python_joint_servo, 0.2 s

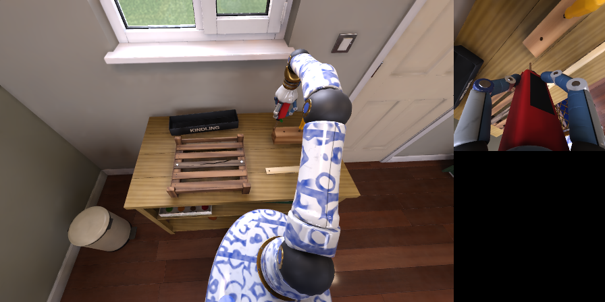R joints 2 51 8 55 -6 73 155, 670 19 235, 2 2 -100, -87 -48 -2, 39, tips 0 -24 145, 27 15 145, -25 13 145. Torso joints 576. Base. Camera 12 163 810, 57 10 -82, 17 -99 0
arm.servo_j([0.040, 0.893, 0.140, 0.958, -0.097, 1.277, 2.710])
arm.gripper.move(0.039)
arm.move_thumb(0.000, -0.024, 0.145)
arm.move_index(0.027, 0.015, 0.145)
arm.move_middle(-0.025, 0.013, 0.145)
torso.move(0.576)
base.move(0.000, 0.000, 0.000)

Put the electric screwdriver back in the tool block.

arm.servo_j([0.077, 1.002, 0.101, 0.747, -0.080, 1.374, 2.740])
arm.gripper.move(0.024)
arm.move_thumb(0.000, 0.007, 0.128)
arm.move_index(-0.012, -0.007, 0.119)
arm.move_middle(0.013, -0.008, 0.118)
